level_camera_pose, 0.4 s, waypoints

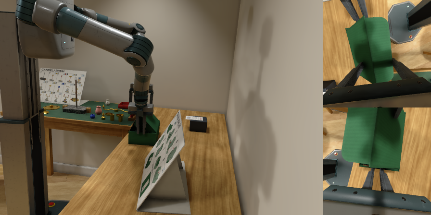R -83 525 1423, 2 97 25, 100 0 -8, 20. L -103 456 1592, -3 100 0, -100 -3 8, 107. Base. Camera 610, 1 26 97, 100 -6 0
R479631606502597525600500492020 L474614648497600500400497508107 B500500500

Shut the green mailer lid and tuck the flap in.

R479633606502597524600500492020 L478621648517598498402517508100
